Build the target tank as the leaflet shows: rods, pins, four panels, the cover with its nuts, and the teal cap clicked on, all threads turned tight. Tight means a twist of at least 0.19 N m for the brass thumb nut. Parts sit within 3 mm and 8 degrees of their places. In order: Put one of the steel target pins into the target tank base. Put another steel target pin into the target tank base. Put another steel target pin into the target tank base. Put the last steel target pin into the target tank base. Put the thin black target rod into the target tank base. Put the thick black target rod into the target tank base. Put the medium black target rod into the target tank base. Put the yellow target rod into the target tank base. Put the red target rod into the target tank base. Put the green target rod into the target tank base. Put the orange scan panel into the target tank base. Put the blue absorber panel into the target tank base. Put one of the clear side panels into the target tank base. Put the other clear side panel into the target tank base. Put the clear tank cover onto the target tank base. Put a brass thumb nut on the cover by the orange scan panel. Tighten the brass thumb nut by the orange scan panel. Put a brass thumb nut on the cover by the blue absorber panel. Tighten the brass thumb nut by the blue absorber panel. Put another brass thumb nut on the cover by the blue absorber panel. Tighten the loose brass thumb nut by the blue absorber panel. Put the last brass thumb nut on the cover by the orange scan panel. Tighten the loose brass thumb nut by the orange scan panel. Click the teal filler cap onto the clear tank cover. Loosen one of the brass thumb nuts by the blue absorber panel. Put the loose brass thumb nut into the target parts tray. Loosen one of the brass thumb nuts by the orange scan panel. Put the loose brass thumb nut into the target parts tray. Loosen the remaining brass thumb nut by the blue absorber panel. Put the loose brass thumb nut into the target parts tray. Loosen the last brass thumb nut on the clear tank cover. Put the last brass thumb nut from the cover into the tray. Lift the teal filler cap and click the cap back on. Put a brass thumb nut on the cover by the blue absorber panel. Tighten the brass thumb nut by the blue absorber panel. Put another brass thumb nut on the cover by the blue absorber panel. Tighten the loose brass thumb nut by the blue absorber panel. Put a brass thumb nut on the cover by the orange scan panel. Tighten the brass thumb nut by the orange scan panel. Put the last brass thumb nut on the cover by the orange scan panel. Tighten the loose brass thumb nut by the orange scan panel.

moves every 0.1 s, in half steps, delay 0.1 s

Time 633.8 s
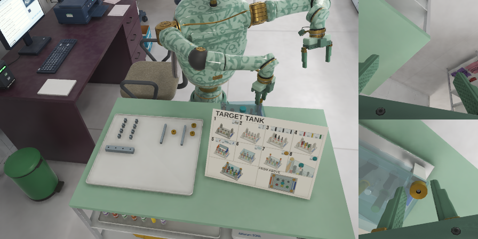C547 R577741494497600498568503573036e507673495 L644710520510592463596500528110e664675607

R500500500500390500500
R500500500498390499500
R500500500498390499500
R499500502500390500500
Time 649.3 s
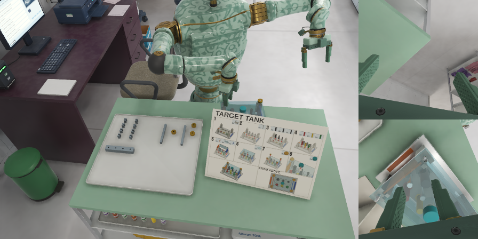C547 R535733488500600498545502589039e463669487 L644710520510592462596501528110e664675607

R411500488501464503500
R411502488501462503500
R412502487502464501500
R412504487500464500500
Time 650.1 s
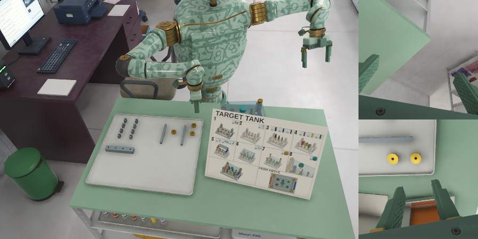C547 R500736483501600499492501600039e428678497 L643709520510592462596500528110e664675607

R492558499500474500500
R500556500500476500500
R500554500500478500500
R499548502500484500500
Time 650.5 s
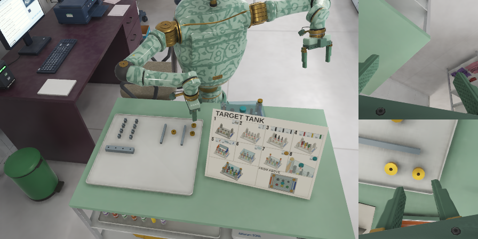C547 R496749482500600500472500596039e426686499 L644710520510592463596500528110e664675607

R499536502498492499500
R500518500498496499500
hold
hold
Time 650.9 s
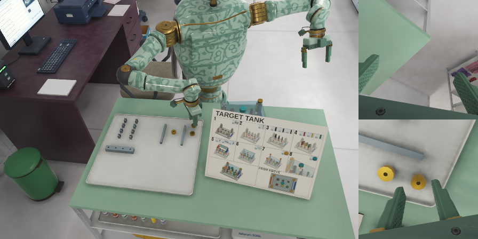C547 R496757483500600500464500593039e427691499 L643710520510592463596500528110e664675607

hold
R499518502
R499534502
R499534502
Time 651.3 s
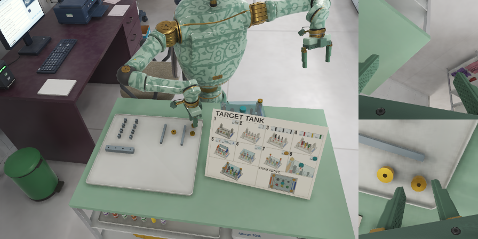C547 R496760483500600500464500593039e427691499 L644710520510592462596500528110e664675607

R500522500
R500512500
hold
hold
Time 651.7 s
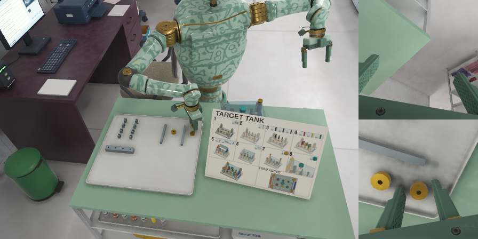C547 R496764483500600500464500593039e427694500 L644710520510592463596500528110e664675607

R499498502500500500461
hold
hold
R500500500
R500498500
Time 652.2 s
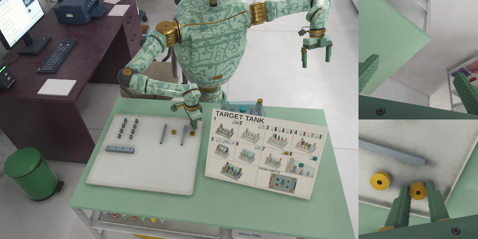C547 R496764483500600500464500593023e427694500 L644710520510592463596500528110e664675607

R500484500
R500468500
R499448502500494500500
R499434502499484502500
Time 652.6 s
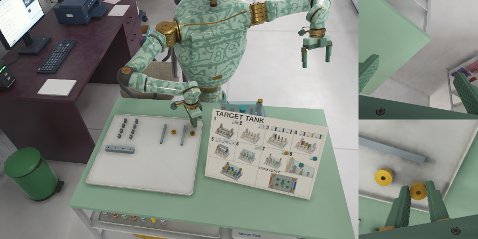C547 R496760483500600500463500593023e427693499 L644710520510592463596500528110e664675607

R499430502499474502500
R499432502502466501500
R499432502502464501500
R502432501500464500500
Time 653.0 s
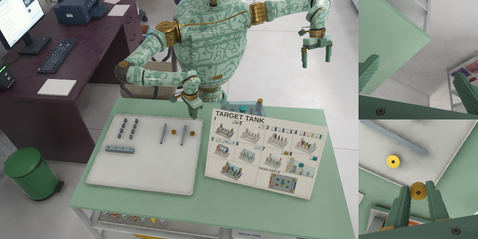C547 R496745483500600500445500583023e426686499 L644710520510592463596500528110e664675607

R512434503500464500500
R524440506500464500500
R540454508499464502500
R555468508499464502500
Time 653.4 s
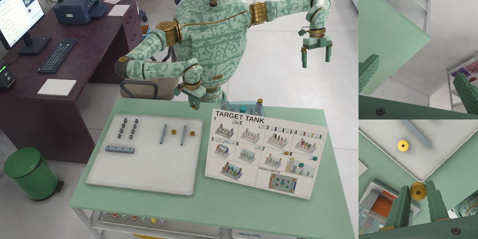C547 R500731483500600500425500566023e428679498 L643710520511592463596500528110e664675607

R563482510500462500500
R567494511500464500500
R568500509500464500500
R567500507500464500500
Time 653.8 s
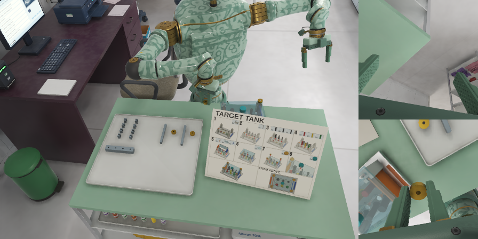C547 R514728485499600500409499542023e440677491 L643710520511592463596500528110e664675607

R568500505501464498500
R568498503501464498500
R567498500498464499500e566518487
R565498495498464499500
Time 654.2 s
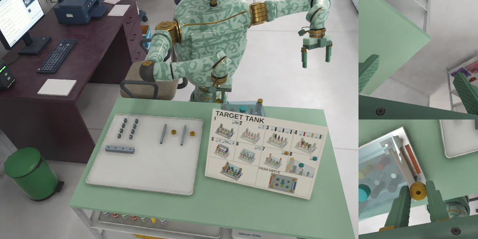C547 R528728486498600501401498516023e455679487 L644710520511592463596500528110e664675607

R567500491498464499500
R566500489498464499500
R567498485499464497500
R564498482499464497500
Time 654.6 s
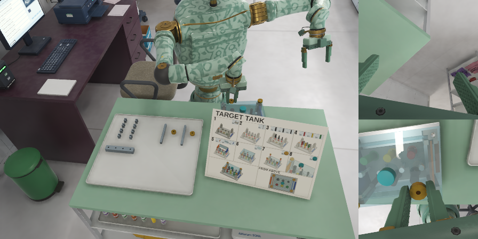C547 R543728484498600501401498489023e470682485 L644710520511592463596500528110e664675607

R563500479498464499500
R563500475498464499500
R563498470498464499500
R560498467498464499500
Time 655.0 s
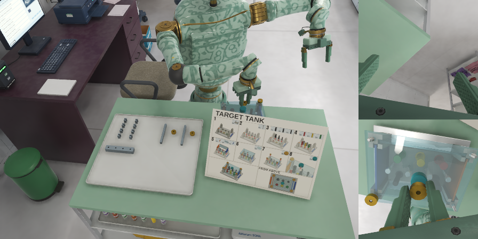C547 R557728479498600501407498462023e485685487 L644710520511592463596500528110e664675607

R559500464498466499500
R556500461497472497500
R554498460497484497500
R549500462496494498500
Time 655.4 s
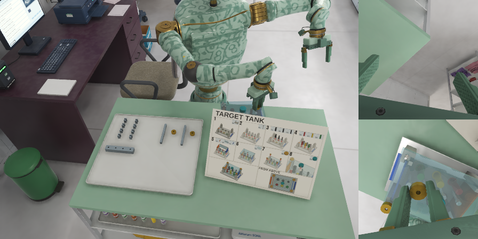C547 R570728471498600501419499442023e501686492 L644710520511592463596500528110e664675607

R533508473
R518512484
R507508490
hold
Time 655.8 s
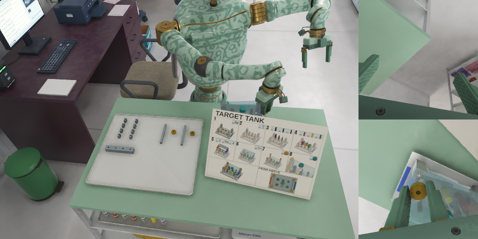C547 R576730467498600500420498441023e513685498 L644710520511592463596500528110e664675607

hold
hold
R498514499502500501500
R498528499
R498534499502500501500
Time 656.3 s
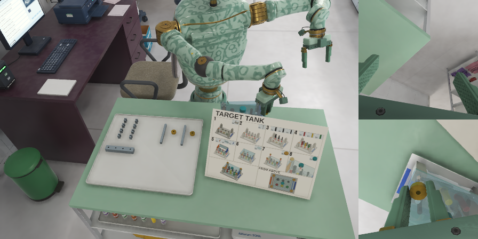C547 R576731466498600500419498441023e513686499 L644710520510592462596500528110e664675607

R498532499
R500524500
R499516502
R499508502
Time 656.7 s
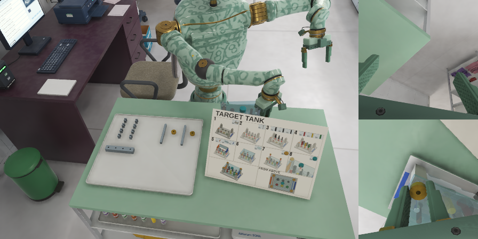C547 R576738466498600501420498441023e514689499 L644710520510592463596500528110e664675607

R499508502502500501500
hold
hold
R499496502
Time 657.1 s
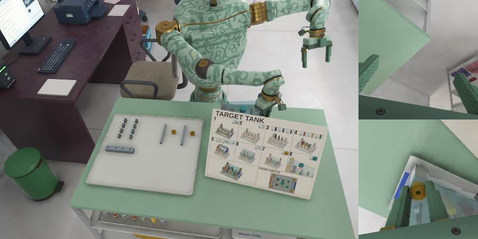C547 R576738466497600501420499441022e514689500 L643710520510592462596500528110e664675607

R499486502
R500472500
R499466502
R499470502
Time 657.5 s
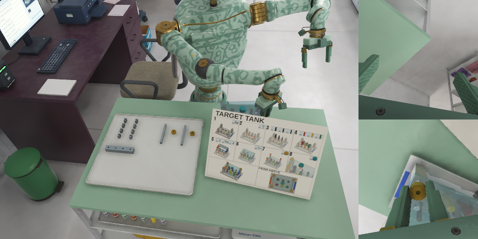C547 R576736466497600501419499441022e514688499 L644710520510592463596500528110e664675607

R500476500
R500486500
hold
hold
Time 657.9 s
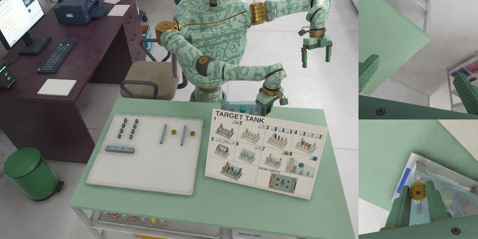C547 R576731466497600501419499441022e514685499 L644710520510592463596500528110e664675607

hold
R499512502
R499526502498500499500
R497534501
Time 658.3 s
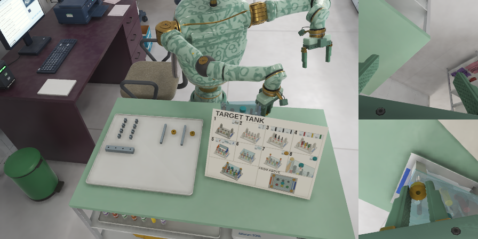C547 R576732466497600501419498441022e514686499 L644710520510592462596500528110e664675607

R497534501498500499500
R499524502498500499500
R499516502
hold
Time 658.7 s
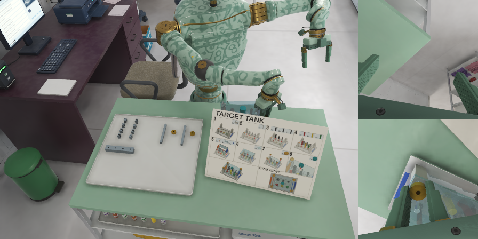C547 R576739466498600500420498441022e513690499 L644710520510592463596500528110e664675607

hold
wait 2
R497502501
R499504502
R500504500
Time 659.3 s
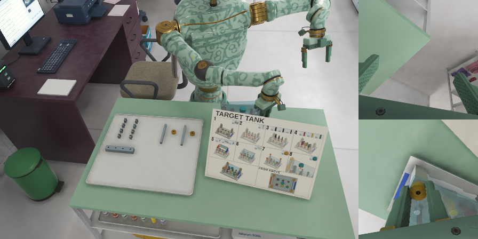C547 R576740466498600500420498441022e513691499 L644710520510592463596500528110e664675607

R500502500500508500500
R498502499500544500500
R500502500500582500500
R500502500500600500500
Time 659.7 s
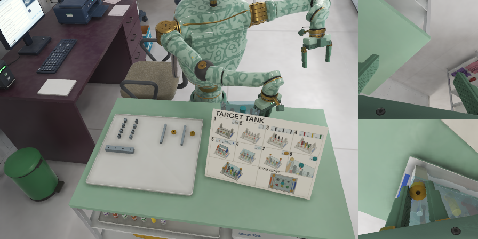C547 R576740466498600500412498452022e513691499 L644710520510592462596500528110e664675607

R500502500500606500500
R498502499500606500500
R498502499500604500500
R498502499500606500500e496486494
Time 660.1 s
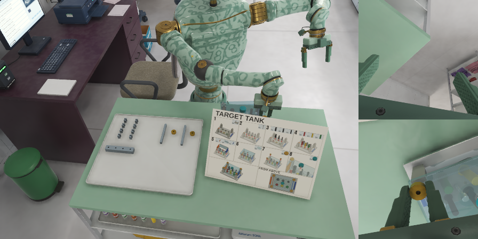C547 R576740466498600500404498526022e512690499 L644710520510592462596500528110e664675607

R500502500500606500500
R500502500500606500500
R500502500500608500500
R498502499500606500500
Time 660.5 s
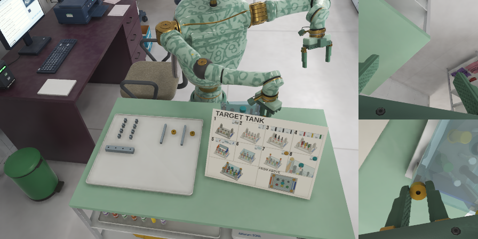C547 R576740466498600500450500587022e512688498 L644710520510592462596500528110e664675607

R498502499500606500500
R498502499500606500500
R498502499500606500500
R498502499500608500500
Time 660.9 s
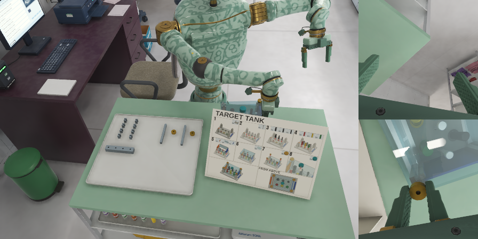C547 R576740466499600499526501597022e511686497 L644710520510592462596500528110e664675607

R498502499500606500500e499484497
R498502499500606500500
R498502499500606500500
R498502499500606500500
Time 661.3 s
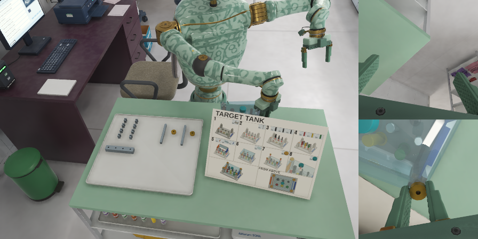C547 R576740466498600499587502549022e511683497 L644710520510592463596500528110e664675607

R498502499500606500500
R498502499500606500500
R498502499500602500500
R498502499500594500500e501484503
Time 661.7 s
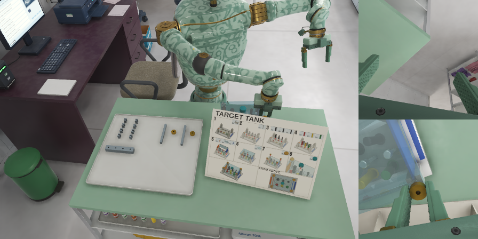C547 R576740466498600499596502474022e511681497 L644710520510592462596500528110e664675607

R498502499500576500500
R498502499500546500500
hold
hold
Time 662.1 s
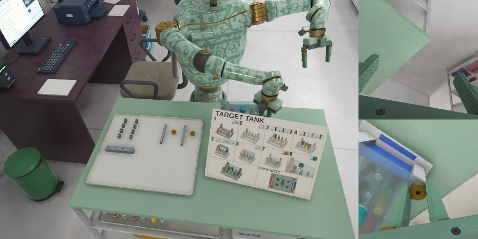C547 R576740466498600499569501427022e512678498 L644710520510592462596500528110e664675607

hold
R498502499500500500514
hold
hold
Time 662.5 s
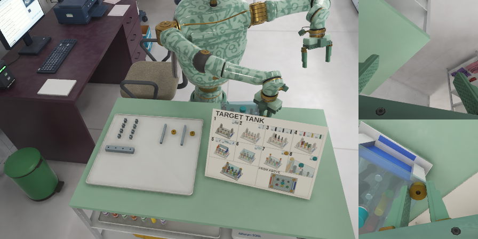C547 R576741466498600499568501426036e512678497 L644710520510592462596500528110e664675607

hold
R501498503500474500500
R501498503500430500500
R499498502500400500500
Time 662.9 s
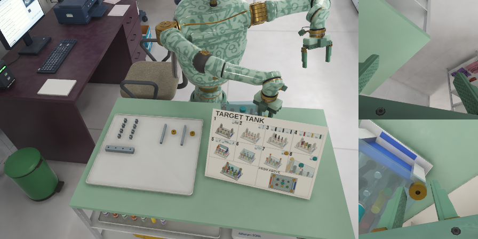C547 R576741466498600499578501437036e512679497 L644710520510592462596500528110e664675607

R500498500500390500500
R500498500500390500500
R499500502500390500500
R499500502500390500500e496508500
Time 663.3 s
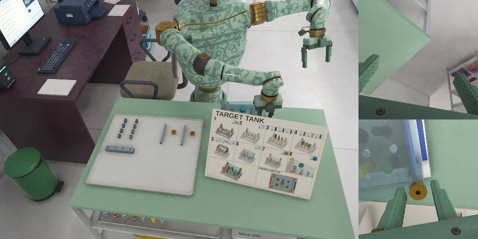C547 R576740466498600499599502514036e511682497 L644710520510592463596500528110e664675607

R498500499500390500500
R500498500500390500500
R499498502500390500500
R499500502500388500500
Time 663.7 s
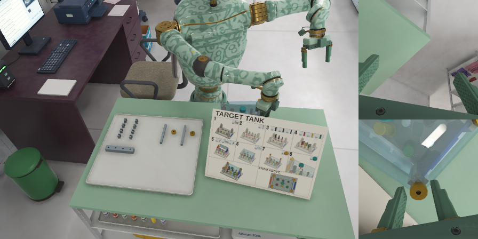C547 R576740466498600500557501582036e511684497 L644710520510592463596500528110e664675607

R500500500500390500500
R499500502500388500500
R499498502498388499500
R500498500498388499500e498504499
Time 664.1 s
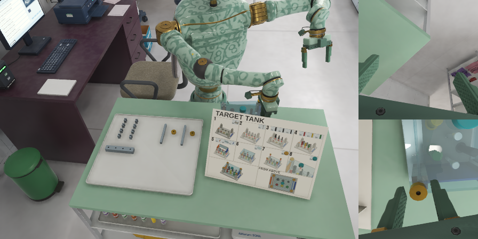C547 R576741466498600500477500597036e512687498 L644710520510592463596500528110e664675607

R500500500500390500500
R500500500500390500500
R499500502500388500500
R499498502500388500500
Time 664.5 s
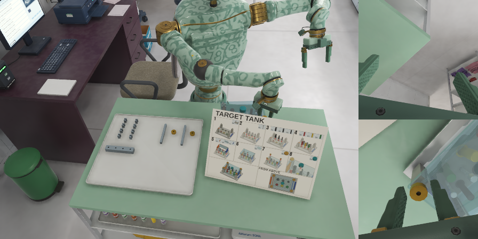C547 R576741466498600500413498549036e512689498 L644710520510592463596500528110e664675607

R499498502500388500500
R500500500500388500500
R498500499498388499500
R498500499498392499500e498504499
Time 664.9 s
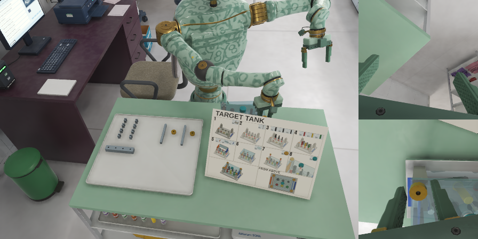C547 R576741466497600500405498468036e513691499 L644710520510592463596500528110e664675607

R500498500500394500500
R499498502500404500500
R499500502500416500500
R500498500500434500500
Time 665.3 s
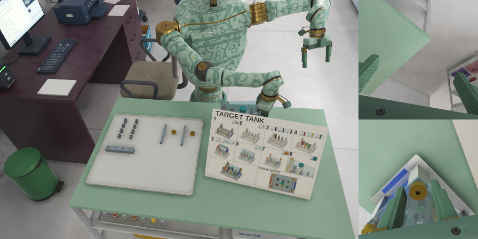C547 R576741466498600499453498412036e513692499 L644710520510592463596500528110e664675607

R500500500500452500500
R499500502500470500500
hold
hold
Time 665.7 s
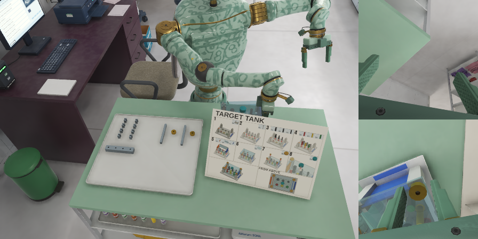C547 R576741466497600499483499402036e513693500 L644710520510592463596500528110e664675607

hold
R500498500500500500464
hold
hold
hold
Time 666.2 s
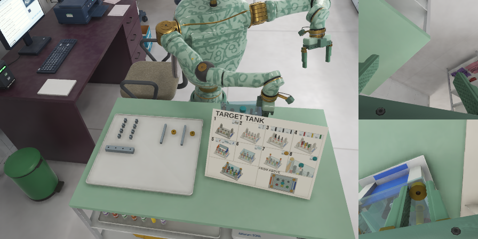C547 R576741466497600499483499401023e513693500 L644710520510592463596500528110e664675607

R498498499500524500500
R498500499500568500500
R498500499498598499500
R498500499498606499500
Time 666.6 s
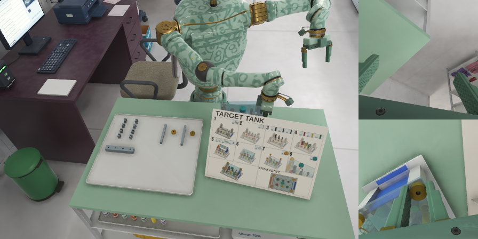C547 R576741466498600500461499408022e513693500 L644710520510592462596500528110e664675607

R498500499500608500500e496488494
R498500499500608500500
R498500499500608500500
R498500499500606500500
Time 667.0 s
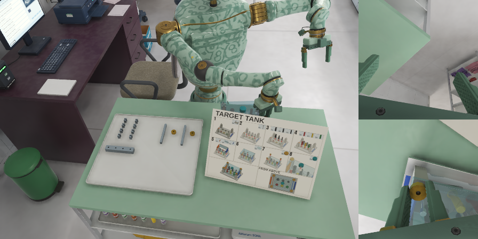C547 R576741466498600500406498465022e512691499 L644710520510592463596500528110e664675607

R498498499500606500500
R498500499500608500500
R498500499500608500500
R498500499500606500500
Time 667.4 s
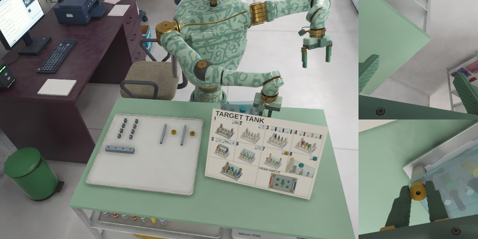C547 R576741466498600500410499543022e512690498 L644710520510592462596500528110e664675607

R498500499500608500500
R498498499500608500500e499484497
R498498499500608500500
R498500499500608500500
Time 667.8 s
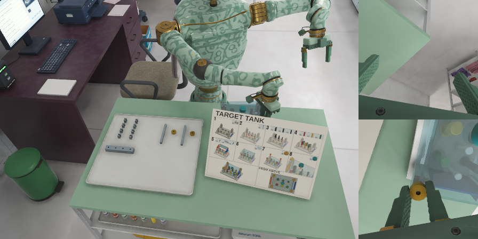C547 R576741466498600499468500595022e511688498 L644710520510592462596500528110e664675607

R498498499500608500500
R498498499500608500500
R498498499500608500500
R498498499500608500500e499482497
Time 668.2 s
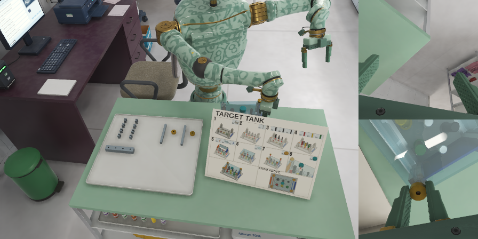C547 R576741466498600499546501589022e511686497 L644710520510592463596500528110e664675607

R498498499500608500500
R498498499500608500500
R498498499500608500500
R498498499500608500500
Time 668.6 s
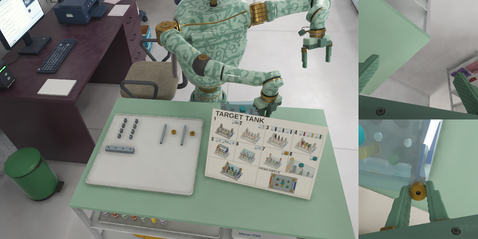C547 R576741466498600499596502528022e511683497 L644710520510592463596500528110e664675607

R498498499500604500500
R498498499500594500500
R498498499500580500500
R498498499500566500500
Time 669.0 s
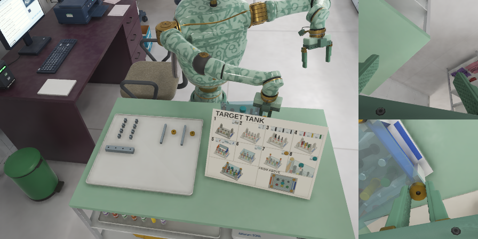C547 R576741466498600499589501454022e511680497 L644710520510592462596500528110e664675607

R498498499500544500500
R498498499500520500500
hold
hold
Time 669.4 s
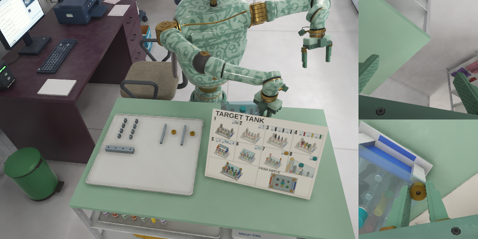C547 R576741466498600499568501427022e511679497 L644710520510592462596500528110e664675607

R498498499500500500514
hold
hold
hold
